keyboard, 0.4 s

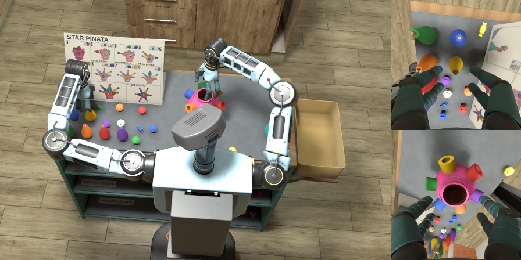R 101 1483 1116, -11 99 -5, 39 0 -92, 83, tips 18 -50 131, 19 50 131, -19 49 131, -19 -49 131. L -388 1569 1087, 0 100 0, -2 0 100, 48, tips 19 32 131, 19 -32 131, -19 -32 131, -19 32 131. Base. Camera 2566, 3 85 52, 100 -4 0

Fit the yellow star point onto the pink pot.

R> r4 w2 i1 e14 l4 L> x1
